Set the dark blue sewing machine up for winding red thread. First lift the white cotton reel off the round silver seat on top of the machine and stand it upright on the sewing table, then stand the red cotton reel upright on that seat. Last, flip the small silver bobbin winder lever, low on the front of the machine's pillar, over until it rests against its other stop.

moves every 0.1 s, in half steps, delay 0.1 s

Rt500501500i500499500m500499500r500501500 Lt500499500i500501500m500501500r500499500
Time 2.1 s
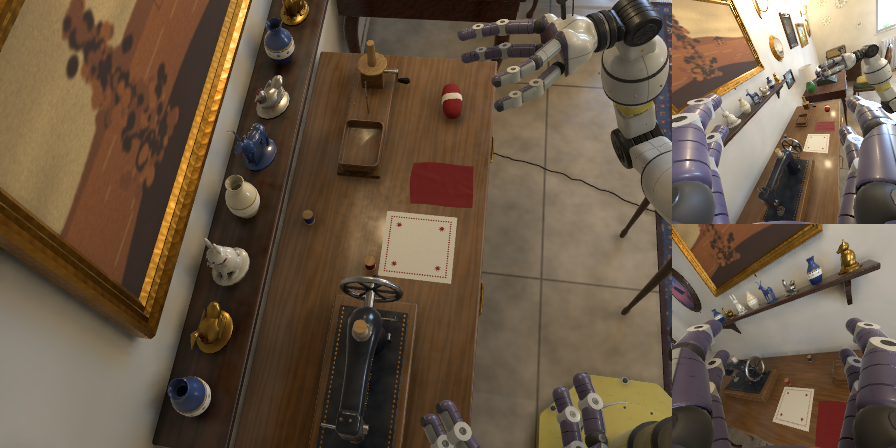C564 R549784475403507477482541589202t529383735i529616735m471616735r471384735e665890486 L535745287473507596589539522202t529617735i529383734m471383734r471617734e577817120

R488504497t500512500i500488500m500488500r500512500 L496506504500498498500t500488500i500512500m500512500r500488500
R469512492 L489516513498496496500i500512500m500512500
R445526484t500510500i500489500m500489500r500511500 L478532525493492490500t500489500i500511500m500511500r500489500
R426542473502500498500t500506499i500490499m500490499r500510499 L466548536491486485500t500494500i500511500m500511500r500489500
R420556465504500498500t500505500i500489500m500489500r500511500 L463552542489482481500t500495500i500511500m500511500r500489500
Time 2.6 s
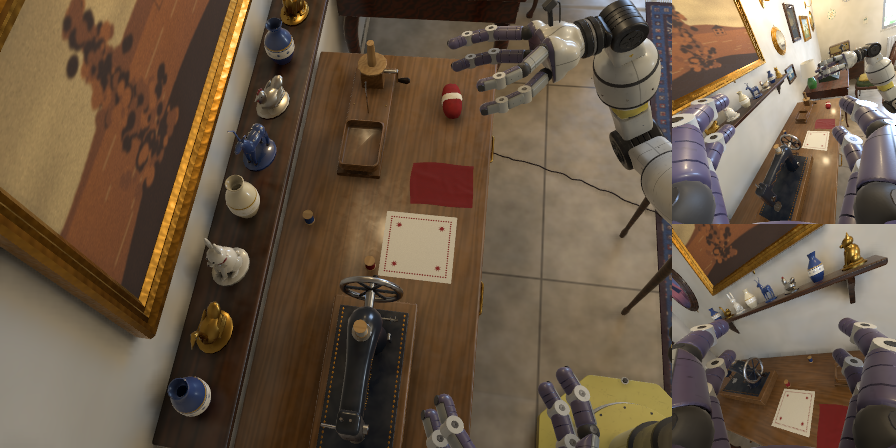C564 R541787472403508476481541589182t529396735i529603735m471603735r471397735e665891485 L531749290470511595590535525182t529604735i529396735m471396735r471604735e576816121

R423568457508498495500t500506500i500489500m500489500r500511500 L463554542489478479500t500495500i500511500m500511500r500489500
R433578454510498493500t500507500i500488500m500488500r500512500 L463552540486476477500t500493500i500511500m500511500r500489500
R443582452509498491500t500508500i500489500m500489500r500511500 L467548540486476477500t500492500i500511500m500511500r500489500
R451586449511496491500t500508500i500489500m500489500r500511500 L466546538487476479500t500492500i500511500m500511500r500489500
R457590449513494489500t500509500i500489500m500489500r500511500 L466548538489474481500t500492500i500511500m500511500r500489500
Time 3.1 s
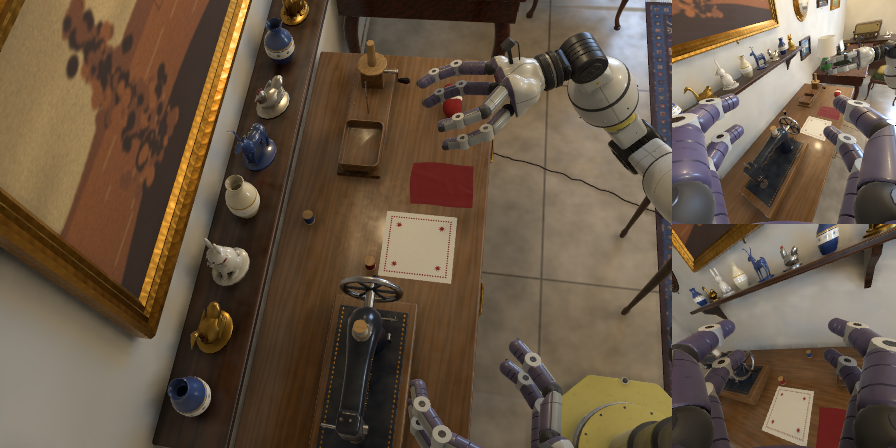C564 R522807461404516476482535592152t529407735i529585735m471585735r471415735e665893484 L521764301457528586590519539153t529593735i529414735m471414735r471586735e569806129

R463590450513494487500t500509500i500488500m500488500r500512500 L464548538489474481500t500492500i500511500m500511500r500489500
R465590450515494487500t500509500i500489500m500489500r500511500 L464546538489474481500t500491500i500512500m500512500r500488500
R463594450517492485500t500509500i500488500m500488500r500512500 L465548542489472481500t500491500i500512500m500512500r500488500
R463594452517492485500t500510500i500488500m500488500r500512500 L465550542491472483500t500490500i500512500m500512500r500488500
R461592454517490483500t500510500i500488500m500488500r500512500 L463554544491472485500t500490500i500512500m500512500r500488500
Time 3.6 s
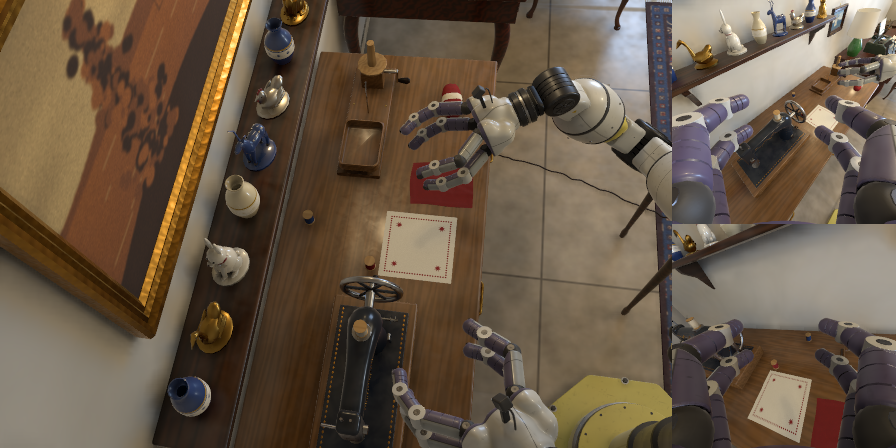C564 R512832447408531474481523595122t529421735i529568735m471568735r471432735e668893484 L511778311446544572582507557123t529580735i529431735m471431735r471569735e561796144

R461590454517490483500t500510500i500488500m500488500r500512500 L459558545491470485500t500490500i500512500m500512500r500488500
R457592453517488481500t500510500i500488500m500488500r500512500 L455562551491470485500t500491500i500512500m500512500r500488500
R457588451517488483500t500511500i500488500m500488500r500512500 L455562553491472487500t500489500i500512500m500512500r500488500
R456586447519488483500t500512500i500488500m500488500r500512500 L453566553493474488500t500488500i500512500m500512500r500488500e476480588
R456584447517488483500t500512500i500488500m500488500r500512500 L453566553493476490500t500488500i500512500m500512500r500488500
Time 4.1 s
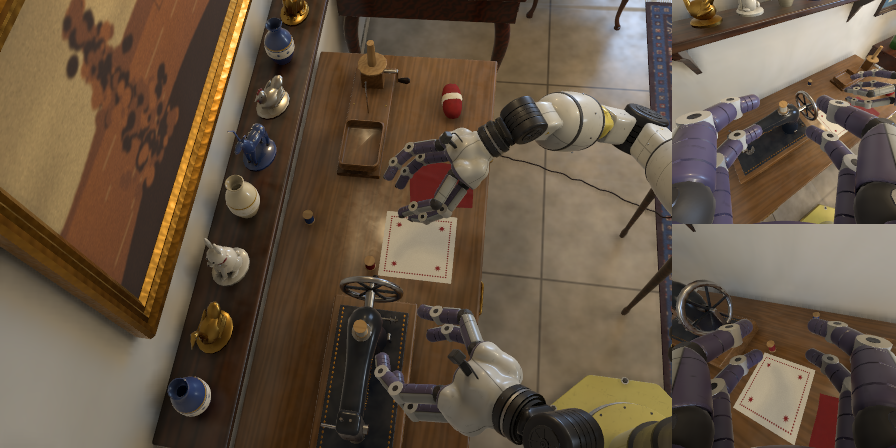C564 R501856434417548472474511596087t529438735i529550735m471550735r471449735e663883491 L499794323438558553566501575089t529564735i529449735m471449735r471551735e553790166

R458580441515486483500t500512500i500489500m500489500r500511500e439458516 L453566553495478492500t500488500i500512500m500512500r500488500
R458576441515486485500t500512500i500494500m500494500r500506500e430476503 L453566551496482494500t500488500i500506500m500506500r500494500
R458572439513488487500t500512500i500496500m500496500r500504500e425494491 L455564547498486496500t500487500i500504500m500504500r500495500
R456568437511488487500t500502500e420510479 L459558543500488498500t500488500i500502500m500502500r500498500
R463556448507490490500t500502499i500494499m500494499r500506499 L466546534500492500500t500498499i500506499m500506499r500494499
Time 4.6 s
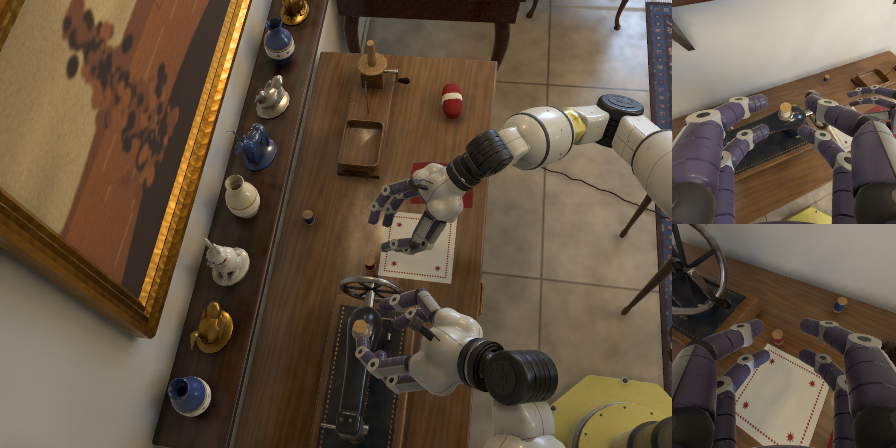C564 R490878419428564473466501594056t529457735i529539735m471539735r471461735e646874493 L487812335435565540552500585057t529544735i529461735m471461735r471539735e548789187

R472540464t500505500i500499500m500499500r500501500 L475532524t500496500i500501500m500501500r500499500
R483522481t500505499i500497499m500497499r500503499 L487518513
R493508492t500506499i500494498m500494498r500506498 Lt500496500r500502500
Rt500501500i500501500m500501500r500499500
Rt500501501i500503501m500503501r500497501
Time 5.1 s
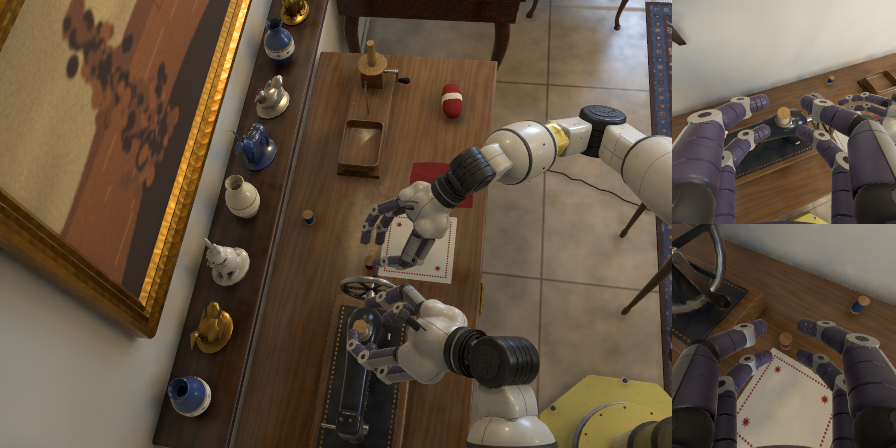C564 R484885412431567472462500593046t529461734i529533733m471533733r471467733e636878489 L482818340434565538550500587050t529538735i529463735m471463735r471537735e546792194

hold
R494506498 L494506502
R486514497 L487512509
R475524492i500501500m500501500r500499500 L475524516
R465532488 L465532520
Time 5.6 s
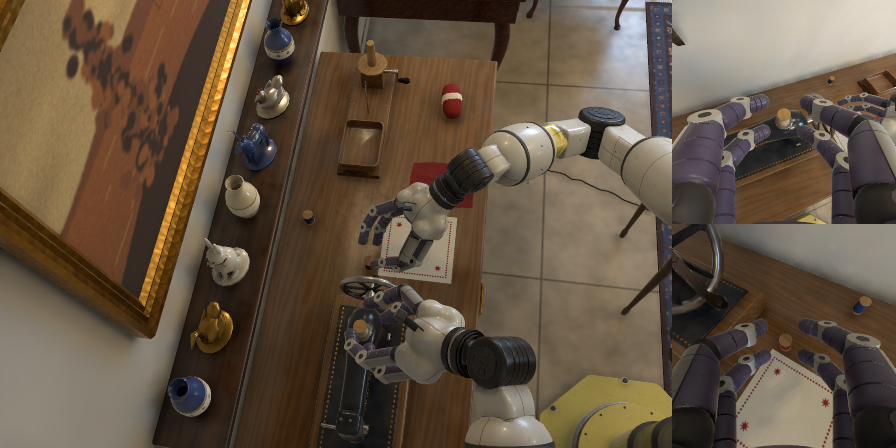C564 R483887412431567472462500593050t529462735i529537735m471537735r471463735e635879488 L480819341434565538550500586049t529538735i529463735m471463735r471537734e546793194

R463532486 L465532520
R469530488 L469528518
R477522491 L477520514
R483516491 L485514509
R490510495 L490510505
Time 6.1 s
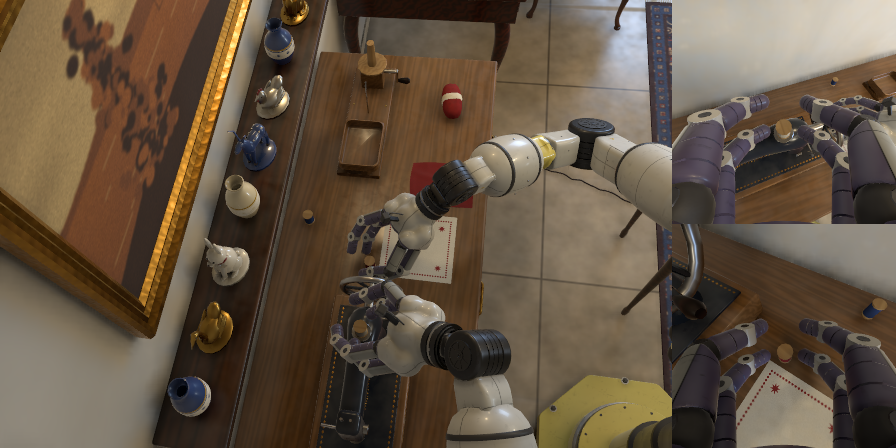C564 R475895409432567471462501592050t529462735i529538735m471538735r471462735e629883483 L472826345434565538550500586049t529538735i529463735m471463735r471538734e545797199

hold
L500500502
hold
hold
Rt500512500i500488500m500488500r500512500 Lt500488500i500512500m500512500r500489500
Lr500488500
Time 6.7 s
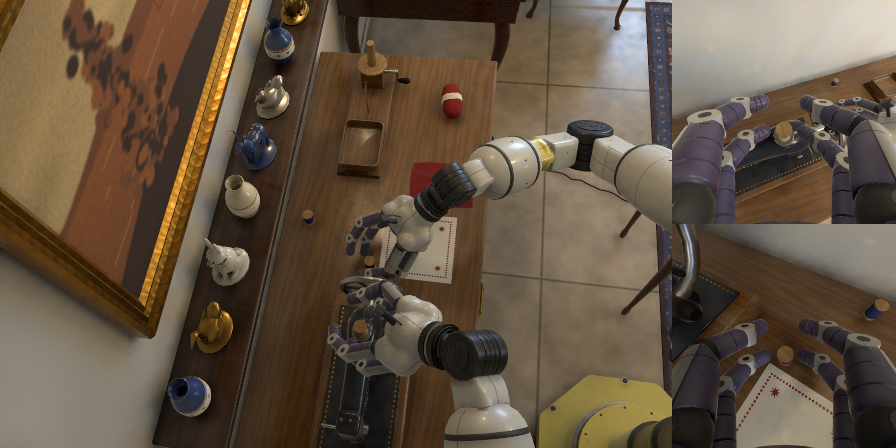C564 R474896408431567472462500593050t529462735i529538735m471538735r471462735e629884482 L471827346434564538550500586049t529538735i529463735m471463735r471537734e545798200

Rt500512500i500488500m500488500r500512500 Lt500488500i500512500m500512500r500488500
Rt500503499i500495499m500495499r500505499 Lt500498499i500504499m500504499r500496499
Rt500503500i500497500m500499500r500501500 Lt500496499i500507498m500507498r500493498
Rt500502499i500497499m500496498r500504498 Lt500494497i500510496m500511496r500490496
R500494500t500505498i500493497m500491497r500509497 L502494500
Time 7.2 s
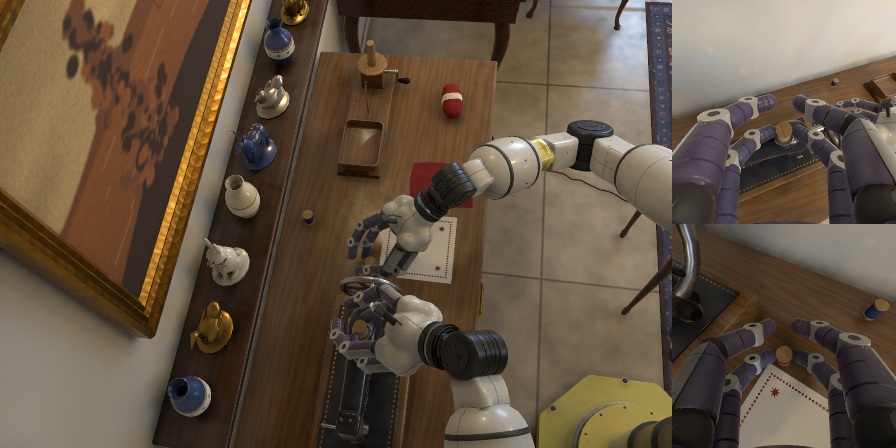C564 R474895408431567472462500593025t529475734i529525734m471526735r471473735e629884482 L471827346434564538550500586024t529525734i529476734m471474734r471526734e545798200

R502484502t500506497i500491496m500488496r500512496 L504484498
R508474503t500505498e498494504 L508474495t500499500
R514466507i500496499e503490508 L513466491
R516468507 L515468491
R516472507 L513472491
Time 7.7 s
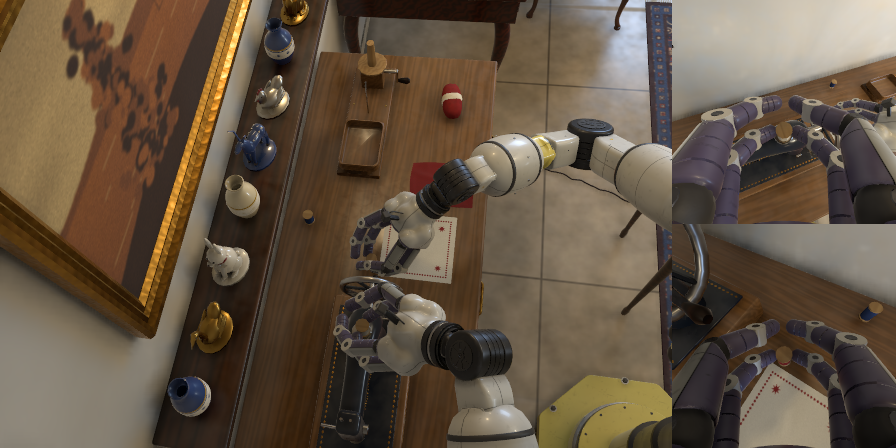C564 R475891409431567472462500593008t529482732i529516731m471525734r471475734e629883483 L473823345434564539550500586009t529519732i529484731m471475734r471526734e546796199

R512482503 L510484493
Rt500494503i500509504m500499501r500502501
R500500500m500498501 L502500500
hold
Rr500503499
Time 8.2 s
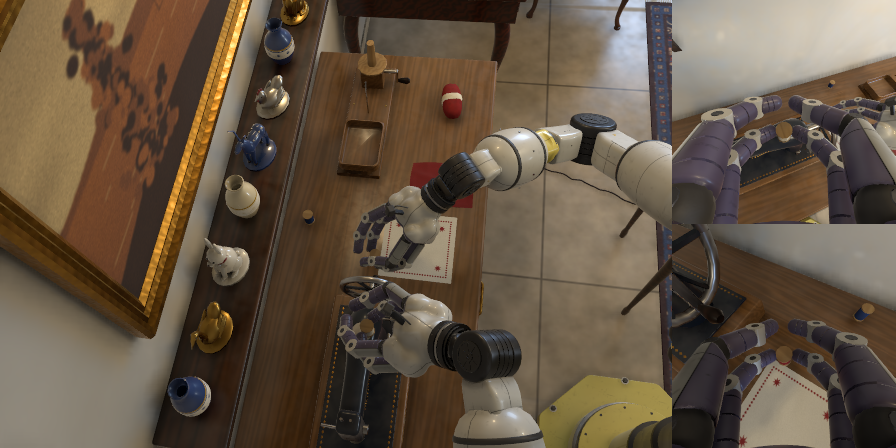C564 R478887410431567472462500593018t529478734i529521734m471526735r471474736e630881485 L475819344434564539550500586009t529519732i529484731m471475734r471526734e546793198

Rm500496499r500504499
Rr500504498
Rm500495498r500505498
hold
Rr500505498
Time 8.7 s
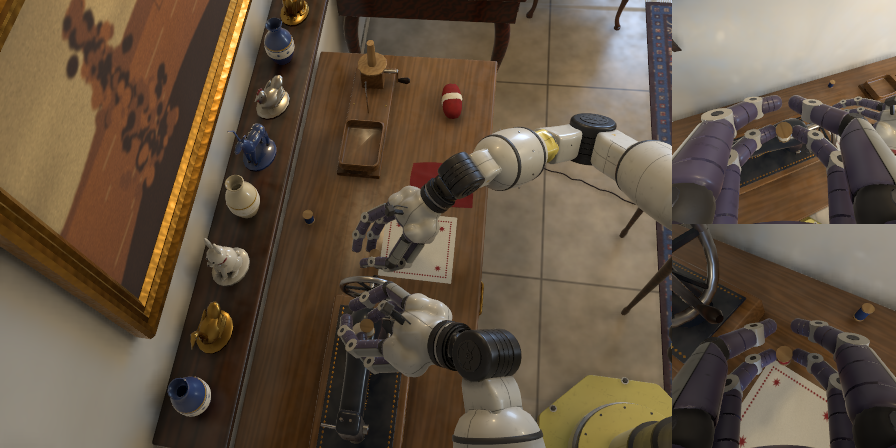C564 R478887410431567472462500593022t529476735i529524735m471526736r471474735e630881485 L475819344434564538550500586009t529519732i529484731m471475734r471526734e546793198

Rm500494498
R502496500r500506498 L502500498
R508484503 L512502493
R514466503m500494497 L525510488
R516436499m500493497r500507498 L543528487500498500500
R509414491502502500500e464472502 L555548490
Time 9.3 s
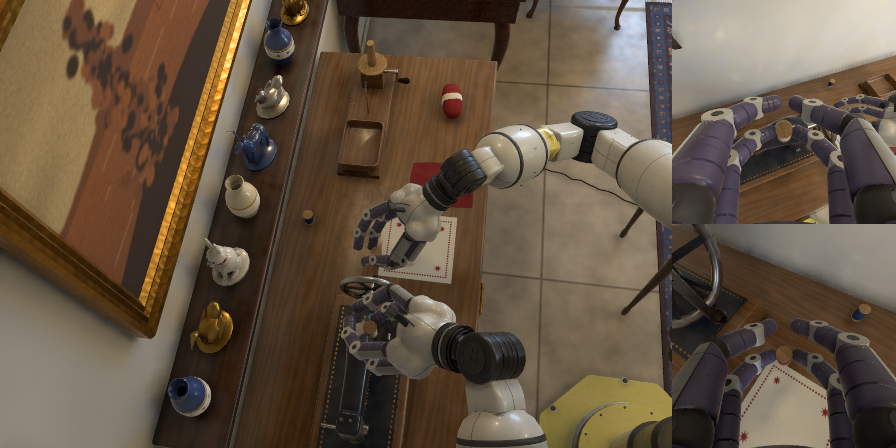C564 R479883410431566472462500593022t529476735i529524735m471525735r471474735e630879486 L478819342434564539550500586009t529519732i529484731m471475734r471526734e546794196

R499398486e443470494 L558566494500496500500
R495396478500502498500m500493498r500508498e429468487 L558576496
R490396475500502498500r500508497e421464481 L554580501498496498500
R488394471500502500500m500492498r500509497e416464475 L552584501498496498500
R486394465500502500500 L550584499498496498500
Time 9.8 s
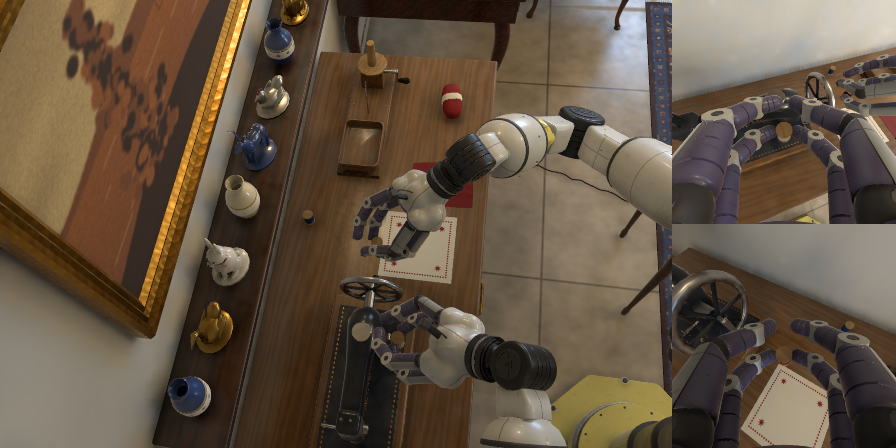C564 R480859407430567473464500593022t529476735i529524735m471525735r471474735e617871485 L493836341432564537548500588009t529519732i529484731m471475734r471526734e545801193

R485400461500502500500 L548584497498496498500
R485404455500504500500m500491497r500509497 L544582497500496498500
R487404449e411456454 L544584499500496498500
R486412439500502500500r500510497e410458446 L542586497
R485420429500504500500m500490497e412456442 L542588499498498498500
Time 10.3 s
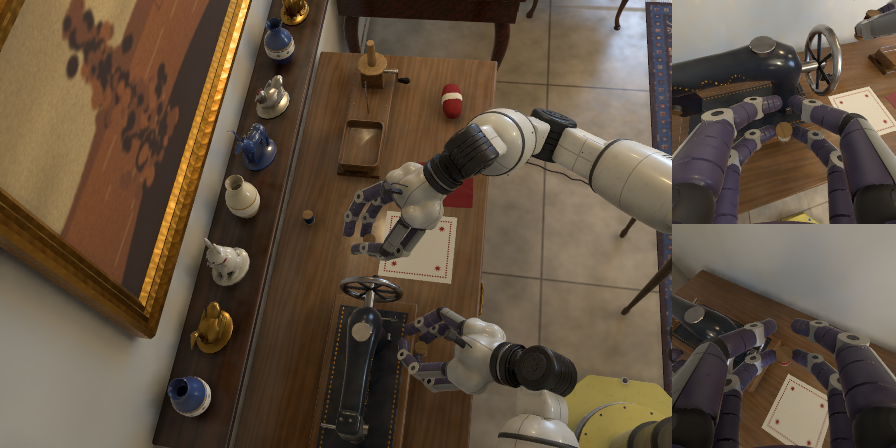C564 R477832396430567475467500594022t529476735i529524735m471525735r471475735e594860476 L505858340431563534544500590009t529519732i529484731m471475734r471526734e544812195

R487436417e418460437 L538586500498496498500
R490446406500504502500e421464431 L536584502
R492466400e436468440 L528576500500498498500
R491480394500502502500m500489497r500511496e449456455 L522572501
R491496392e455464455 L516562501
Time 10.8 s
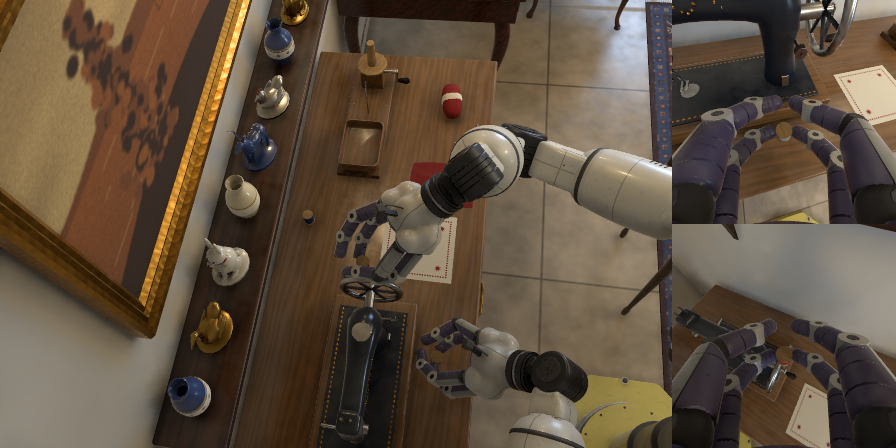C564 R474816374429567478470500595022t529476735i529524735m471525735r471475735e573849459 L514880340430564532542500591009t529519732i529484731m471475734r471526734e544825199

R493504398498502502500 L510552501
R494514404 L506544500
R495516420r500512496 L504532500
R496514442m500488496 L504524500
R498510462e493496488 L502516500
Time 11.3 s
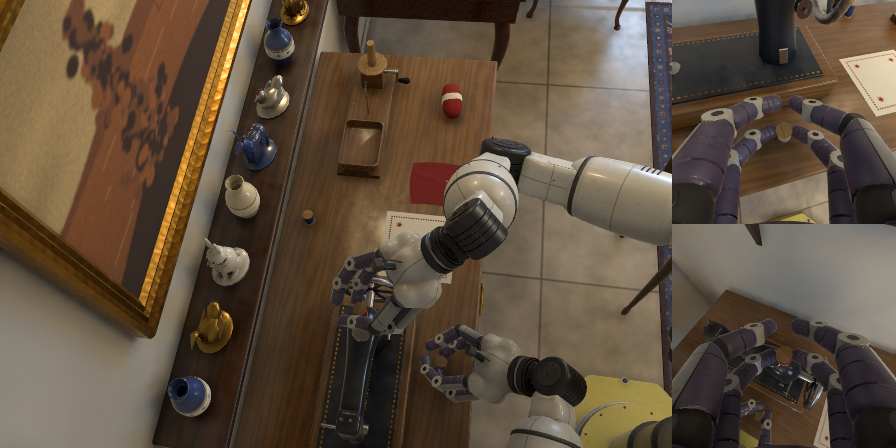C564 R472818349429567480473499596022t529476735i529524735m471525735r471475735e562843445 L517893340430564532541500591009t529519732i529484731m471475734r471526734e545832200

R499506484e500492502 L500508500500500500500
L500502500
Rr500513496
R498500502m500487496
hold
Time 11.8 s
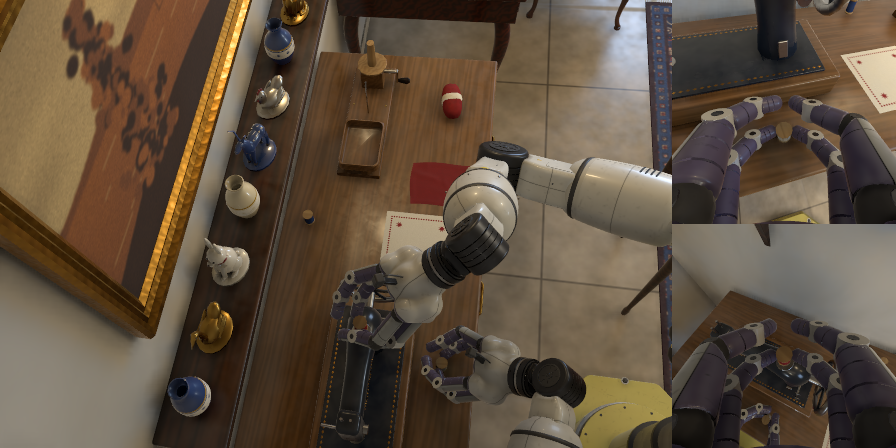C564 R471819343428567479472500596022t529476735i529524735m471525735r471475735e561842443 L517896340430564532541500591009t529519732i529484731m471475734r471526734e545834200

Rm500487495
Rm500487495
Rr500514495 Lt500502501i500497501m500507498r500493498
Rm500487495 Lt500509501i500489502m500498499r500501499
Lt500516502i500481503m500490500r500510500
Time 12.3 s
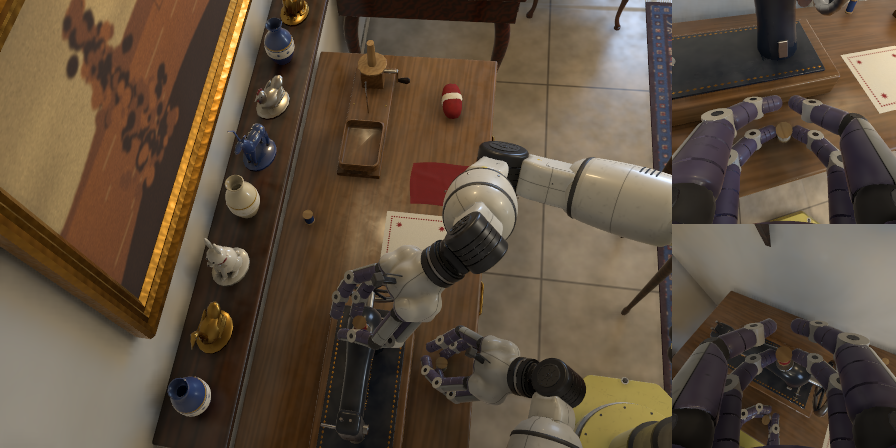C564 R471819343428567479472500596022t529476735i529524735m471525735r471475735e561842443 L517896340430564532541500591009t529519732i529484731m471475734r471526734e545834200

Lt500516502i500481503m500487501r500512501
Rr500515495 Li500487502m500488501r500511501
Rm500486496 Lm500494501r500505501
Lm500498500
Rm500486495r500515494
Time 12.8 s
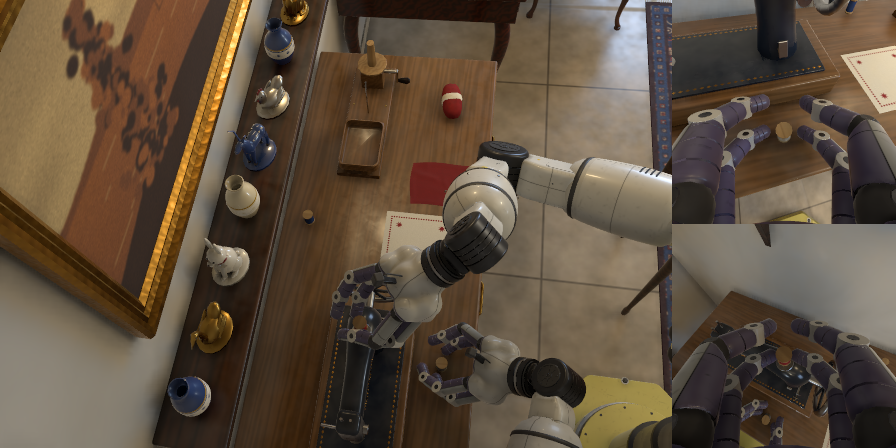C564 R471819343428567479472500596022t529476735i529524735m471525735r471475735e561842443 L517895340430564532541500591048t529537735i529463734m471462735r471538735e545834200

R500504500r500516494 L500492500
R500512500 L498478500
R500522500 L490456507500502500500
R498530500m500485495 L479438515500504500500
R498530500 L467436524500508502500
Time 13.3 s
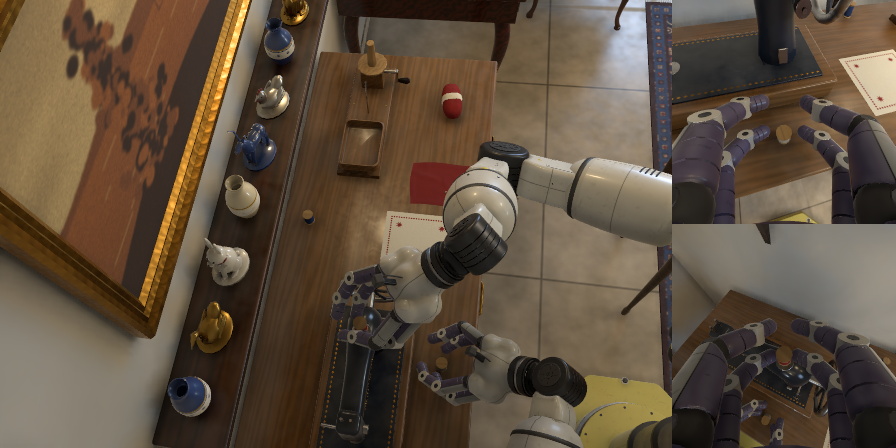C564 R471821343428567479472500596022t529476735i529524735m471525735r471475735e561844444 L516891341430564532542500591049t529537735i529463735m471462735r471538735e545831200

R498526500r500516494 L460446531502514504500
R500520500 L462464529502514504500
R500514498r500517494 L469480522502512504500
R500506500 L483492513
hold
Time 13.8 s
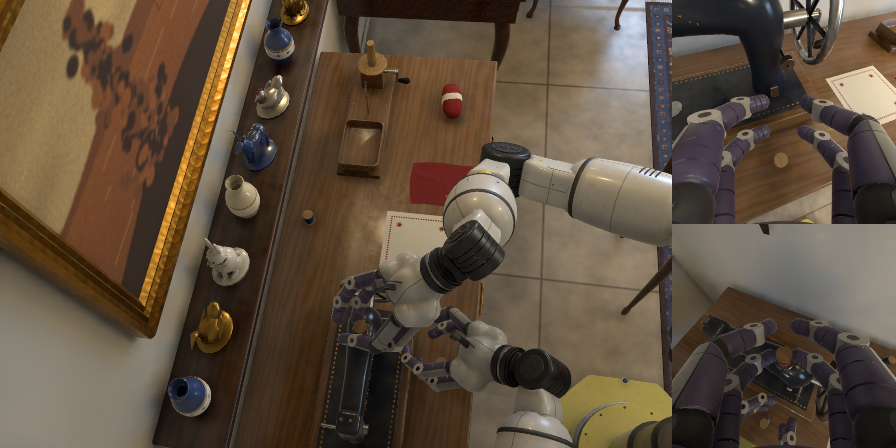C564 R471828343428566479472500596022t529476735i529524735m471525735r471475735e563847445 L508879348432563539550501586049t529537735i529463735m471462735r471538735e544823199

hold
Rm500484495
Rm500484494 L500502500502500500500
Rr500517493
Rt500493500i500507500m500491495r500510494
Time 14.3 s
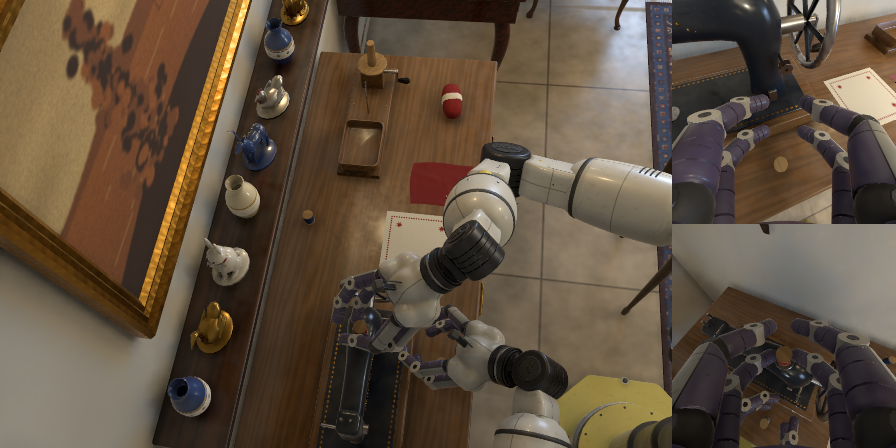C564 R471828343428567479472500596022t529476735i529524735m471525735r471475735e563847446 L507878348432562540551500586049t529537735i529463735m471462735r471538735e544824198

Rt500481500i500519500m500505496r500496495
Rm500509496r500493496
Rm500511498r500490498
Rm500512501r500488502
Rm500510503r500489504
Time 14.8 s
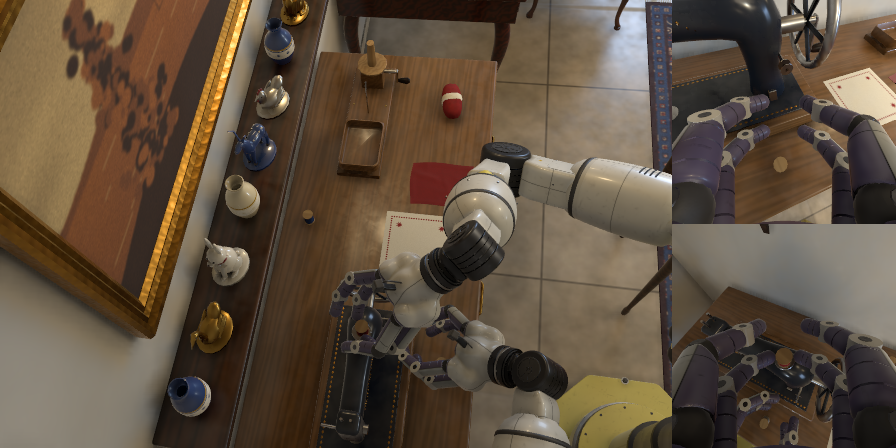C564 R471828343428567479472500596058t529458735i529541735m471532731r471470730e563847446 L507878348432562540551500586049t529537735i529463735m471462735r471538735e544824198

R502498500m500507503r500492504
R512488503r500495502
R527478512m500502501
R544470531500500498500
R554468553502500496500e523464553
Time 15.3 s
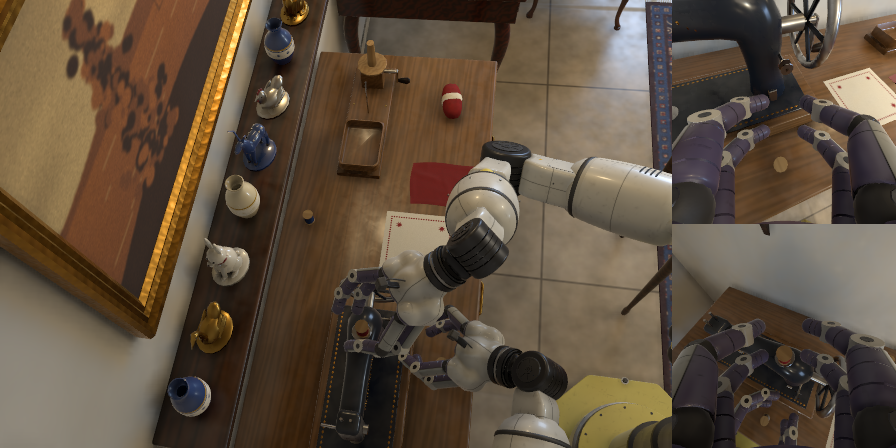C564 R473826344428566479472500596060t529457735i529543735m471542734r471458734e564846447 L507879348432562540551500586049t529537735i529463735m471462735r471538735e544824198

R549472573e541454578
R538476586502500494500
R532476592
R532476596
R534474596
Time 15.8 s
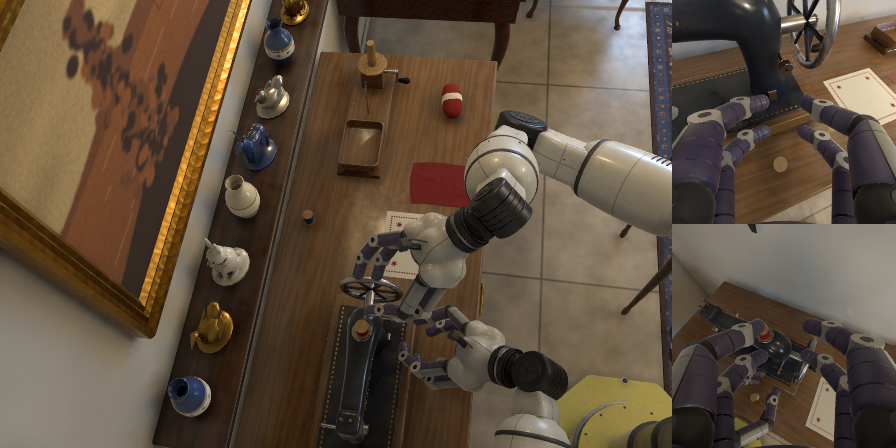C564 R485818363429568480472500596060t529457735i529543735m471543734r471457734e574839464 L507879348432562541551500586049t529537735i529463735m471462735r471538735e544824198

R530478588
R522484567502500496500 L498500498
R515490545
R507496522
R503500508
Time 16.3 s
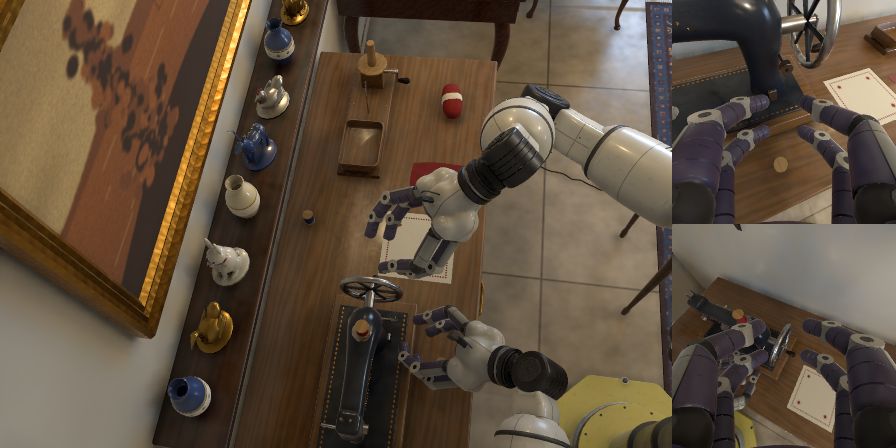C564 R492813382430568479471500596060t529457735i529543735m471543734r471457734e587836478 L507878348432562540551500586049t529537735i529463735m471462735r471538735e544824198

hold
hold
Lm500501500
Lt500484502i500504503m500504503r500496503
Lt500457502i500506510m500507510r500494510
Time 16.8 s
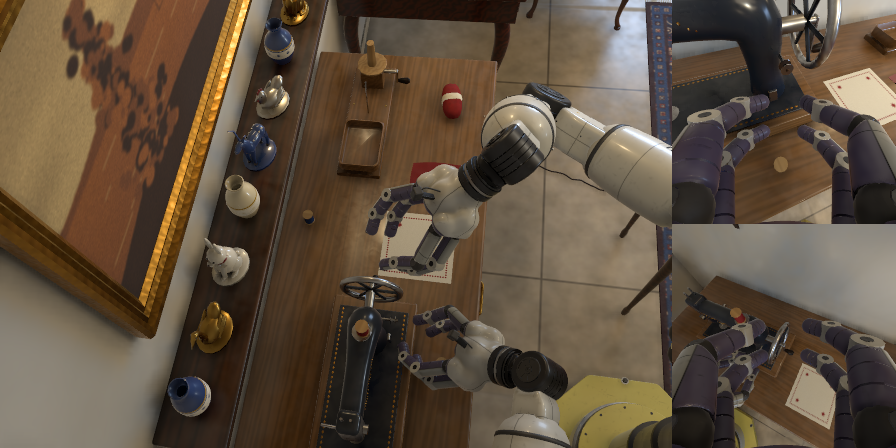C564 R493813383431569479471500596060t529457735i529543735m471543734r471457734e588836478 L507878348432562540551500586049t529537735i529463735m471462735r471538735e544824198

Lt500426491i500513513m500513513r500486513
Lt500414472i500521510m500522510r500478509
Li500519504m500519504r500481504
Li500524499m500513500
Lt500477483i500518499
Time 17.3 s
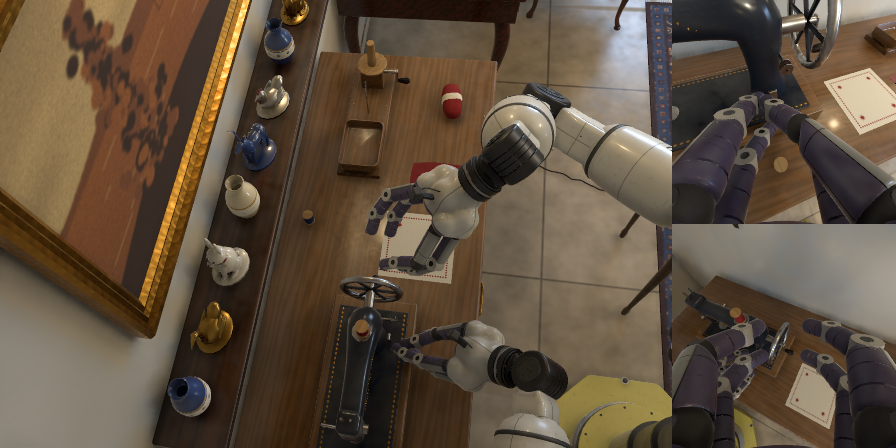C564 R493813383431569480471500596060t529457735i529543735m471543734r471457734e587836478 L507878348432562540551500586000t529468732i529452752m471479749r471520749e544824198

Lt497483487i500530494m500505495r500494495
Lt488501496i500539475m500509477r500491476
Lt479523503i500536445m500504448r500497446
Lt475531501i500525427m500499434r500502433
Lt483529503i500522442m500494450r500505446
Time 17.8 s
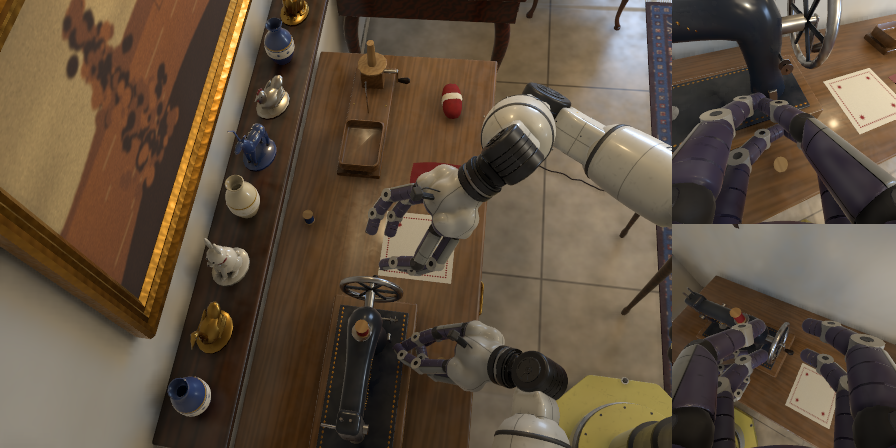C564 R493813383431569480471500596060t529457735i529543735m471543734r471457734e587836478 L507878348432562540551500586000t520471730i529458740m471490728r471511728e544824198

Lt493516500i500501467m500493476r500504476
Lt496507500i500497491r500506497
Lt497503500i500499494m500496494r500504497
L498502500t498499500i500500497
L492506503t500497500
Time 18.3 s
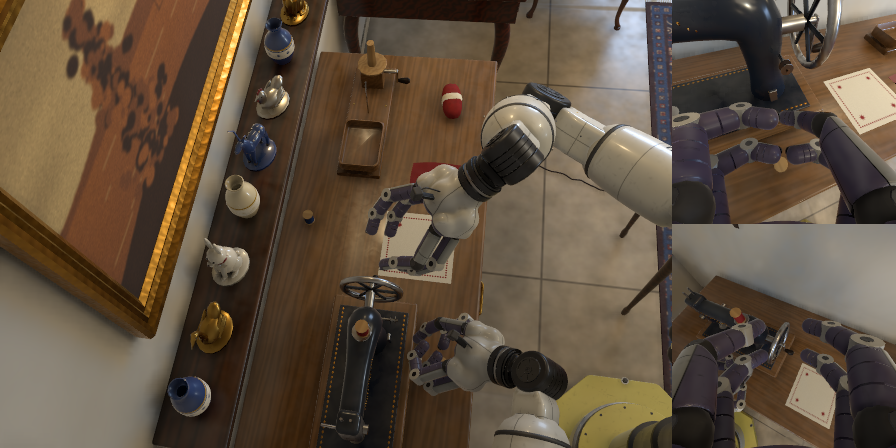C564 R493813383431569480471500596060t529457735i529543735m471543734r471457734e587836478 L507878348432562540551500586000t501503733i529480675m471483678r471517678e544824198

L482514503
L468524506t500499500
L458530507t500501501
L458528507i500501500
L466522504t500500501i500501499m500501500
